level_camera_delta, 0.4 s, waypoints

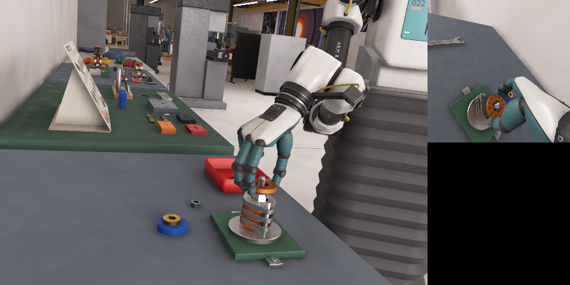R 109 229 654, -1 100 0, -80 0 -60, 50, tips 15 13 124, 24 78 125, 7 78 126, -10 43 56, -22 42 51. Base. Camera 333, 3 25 97, 99 -11 0

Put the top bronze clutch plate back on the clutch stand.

R500504499500501500485t501514498i500494499m499493498r500500500l501500500 B500500500
